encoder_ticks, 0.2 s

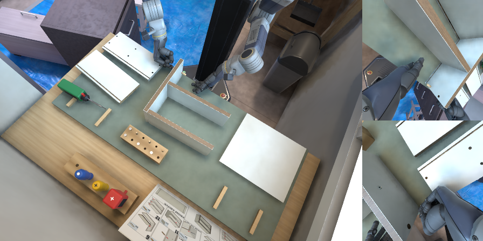R joints 80 41 -123 112 43 -62 120, 324 -40 72, -4 86 -50, 36 -45 -82, 0, tips 21 44 80, 18 47 124, 6 44 74, -10 40 67, -23 39 59. L joints 32 -21 -21 116 34 -90 70, 311 58 104, 5 -97 -24, -33 -25 91, 7, tips 60 -103 73, 25 -130 109, 4 -118 127, -16 -115 119, -41 -116 92. Torso joints 684. Base. Camera 786 241 840, -33 -14 -93, -55 83 7
2958,2515,649,3324,2540,1348,3417,0,21,44,80,18,47,124,6,44,74,-10,40,67,-23,39,59,2412,1812,1811,3362,2430,1027,2847,7,60,-103,73,25,-130,109,4,-118,127,-16,-115,119,-41,-116,92,684,0,0,2048

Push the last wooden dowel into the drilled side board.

2951,2513,659,3322,2545,1342,3416,0,21,44,80,17,48,125,6,45,75,-10,40,66,-22,38,60,2416,1820,1816,3337,2426,1038,2836,4,57,-88,84,18,-98,126,4,-102,126,-16,-116,118,-40,-109,97,682,0,0,2048
